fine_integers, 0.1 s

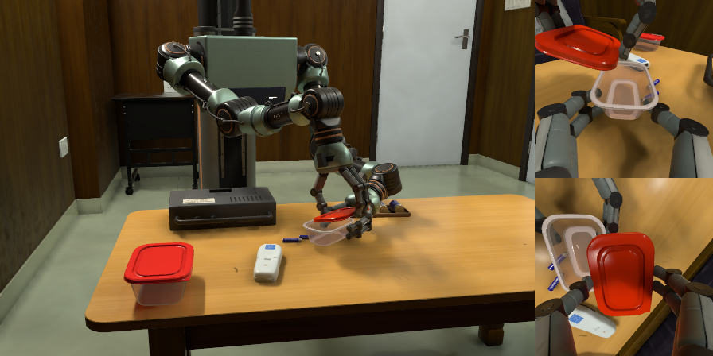R 716 -59 98, 27 7 -96, 89 35 28, 79, tips 0 -50 146, 12 46 146, -12 46 147. L 645 -18 32, 35 -88 -31, -93 -37 1, 55, tips 0 36 145, 12 -38 146, -12 -33 147. Base. Camera 1532 -639 420, -87 43 -24, 44 90 0
71555,-5884,9847,16628,24264,3202,7885,0,-5011,14552,1151,4575,14649,-1152,4593,14657,64490,-1805,3184,17524,-11884,12617,5481,0,3618,14487,1152,-3837,14616,-1151,-3308,14651,0,0,0

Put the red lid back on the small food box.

71535,-5868,9841,16642,24257,3199,6387,0,-2013,14156,1151,2181,14351,-1152,2251,14361,64704,-1817,2094,17553,-11868,12662,4014,0,259,13406,1152,-972,13927,-1151,-548,13857,1,-1,1
